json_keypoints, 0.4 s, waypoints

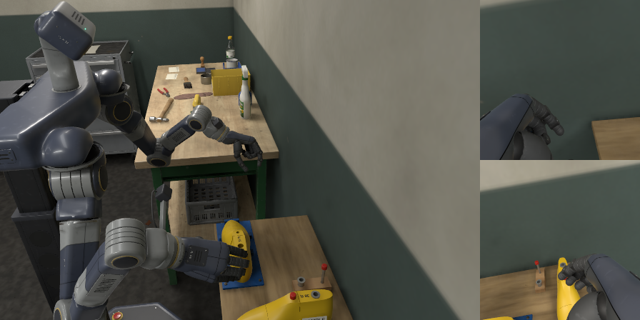R 385 -351 247, 28 64 -72, 92 -40 0, 81, tips 15 -2 124, 21 95 126, 4 95 125, -12 95 122, -27 93 108. L 522 116 175, 27 -43 -86, -94 -29 -15, 21, tips 15 -21 124, 16 -70 125, 6 -44 74, -10 -41 66, -21 -39 59. Base. Camera 365 -938 823, 9 86 -51, 99 -12 -2
{"right": {"points": [351.3, -427.9, 333.5, 338.1, -331.1, 247.3, 431.2, -371.5, 247.4], "thumb": [15.2, -1.7, 124.3], "index": [20.7, 95.0, 125.6], "middle": [4.1, 94.7, 125.4], "ring": [-12.5, 95.2, 121.6], "little": [-27.2, 92.9, 107.8]}, "left": {"points": [489.3, 168.5, 277.9, 502.1, 110.4, 171.7, 541.1, 122.5, 177.8], "thumb": [15.2, -20.5, 124.1], "index": [15.5, -69.9, 124.9], "middle": [6.1, -43.8, 74.3], "ring": [-9.7, -40.7, 66.0], "little": [-21.4, -38.8, 59.3]}, "base": [0.0, 0.0, 0.000]}

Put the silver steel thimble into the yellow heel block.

{"right": {"points": [350.1, -431.5, 336.8, 337.7, -334.6, 250.8, 430.2, -375.4, 250.8], "thumb": [15.5, -1.5, 124.2], "index": [20.7, 95.1, 125.6], "middle": [4.2, 94.4, 125.2], "ring": [-12.4, 95.0, 121.5], "little": [-28.0, 96.4, 106.1]}, "left": {"points": [516.3, 88.1, 240.7, 521.5, 16.8, 142.0, 563.3, 26.5, 146.6], "thumb": [15.2, -20.4, 124.3], "index": [14.8, -73.4, 125.7], "middle": [6.0, -44.1, 74.7], "ring": [-9.7, -40.4, 66.4], "little": [-21.3, -38.8, 59.2]}, "base": [0.1, 0.2, 0.000]}
